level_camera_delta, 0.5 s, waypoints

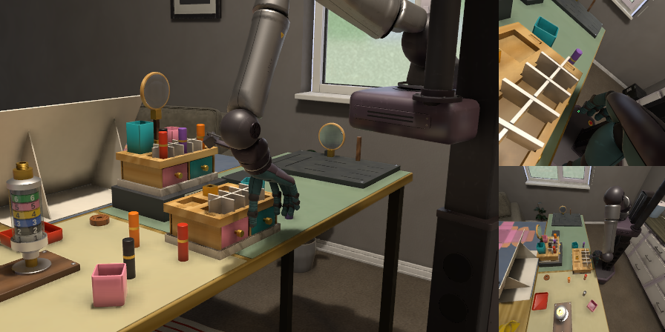R 43 387 1116, 0 100 0, 62 0 79, 82, tips 15 -3 124, 21 92 125, 5 97 125, -13 97 122, -28 98 106. Base. Camera 452, 0 24 97, 100 -1 0

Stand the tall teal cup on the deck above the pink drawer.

R500487500500500500481t500511500i500490500m499490500r500490500l500496502 B500500500
